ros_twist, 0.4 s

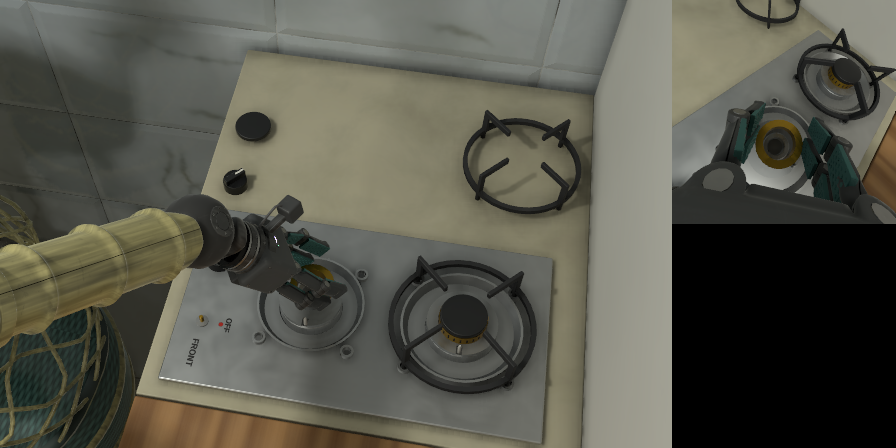R 744 -16 86, 52 35 -78, 55 -83 0, 58. Camera 923 -630 1156, -14 54 -83, 97 24 0

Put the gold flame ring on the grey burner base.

twist: {linear: {x: -0.005, y: -0.002, z: -0.011}, angular: {x: 0.00, y: 0.00, z: 0.00}}
gripper: {position: 0.048}
